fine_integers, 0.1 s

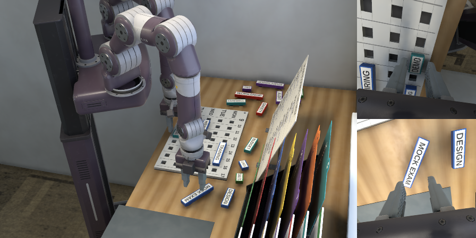R 230 -424 73, -1 1 -100, 87 -49 -1, 42. L 217 -77 30, 0 0 -100, -90 43 0, 35. Base. Camera 115 -1491 1106, 6 81 -59, 99 -14 -8
23018,-42427,7256,-27068,-15806,30,4199,21662,-7728,3044,-16824,26509,0,3485,0,0,0

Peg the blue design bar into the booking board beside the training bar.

25612,-42938,6407,-27088,-15812,45,3597,22193,-6652,4147,-16828,26515,16,3485,1,0,-1
